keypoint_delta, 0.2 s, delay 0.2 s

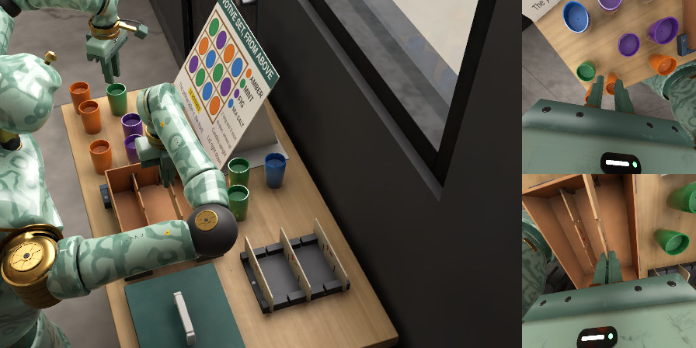R -178 1128 1083, 0 100 0, 94 0 33, 2. L -336 1089 1392, 0 100 -1, -35 -1 -94, 20. Base. Camera 1258, 1 71 70, 100 -2 0

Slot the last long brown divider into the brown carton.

R499543501503501501495501498 L500500500
